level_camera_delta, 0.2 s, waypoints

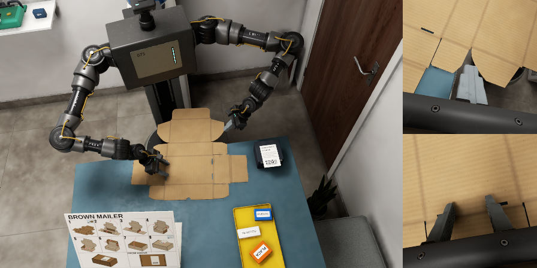R -276 1472 739, 54 84 0, 0 -1 -100, 48. L 22 1385 903, -57 82 -9, -16 0 99, 0. Base. Camera 1489, -6 84 53, 100 7 0

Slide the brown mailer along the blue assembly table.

R487500507500483500491 L500500500500500500500
